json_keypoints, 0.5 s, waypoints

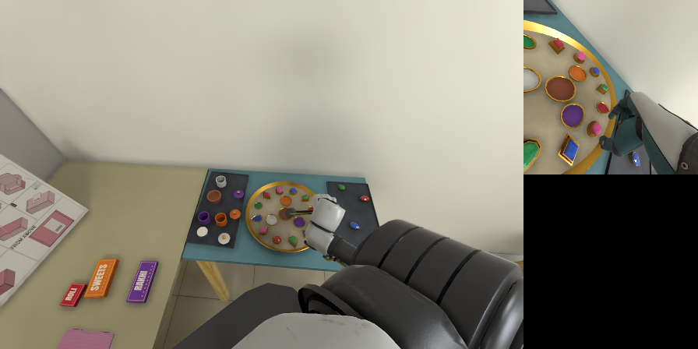R 267 -453 823, -11 -13 -99, 75 -66 0, 23, tips 15 21 125, 15 73 125, 6 44 72, -10 40 62, -21 39 57. Base. Head -36 50. Camera 51 -49 1547, 52 -37 -77, -58 -81 0
{"arm": {"points": [280.2, -436.8, 941.2, 250.8, -438.5, 823.0, 282.9, -466.5, 823.1], "thumb": [15.2, 20.7, 124.6], "index": [15.1, 72.5, 125.4], "middle": [6.5, 44.1, 71.7], "ring": [-10.2, 40.4, 61.9], "little": [-21.5, 38.9, 57.0]}, "base": [0.0, 0.0, 0.000], "head": [-0.623, 0.872]}

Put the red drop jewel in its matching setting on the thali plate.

{"arm": {"points": [247.5, -646.3, 939.0, 217.4, -641.0, 820.9, 241.9, -676.3, 820.9], "thumb": [15.7, 20.3, 124.6], "index": [15.1, 72.3, 125.4], "middle": [6.5, 43.9, 74.6], "ring": [-10.1, 40.5, 66.3], "little": [-20.7, 38.7, 59.4]}, "base": [0.1, 0.1, 0.000]}
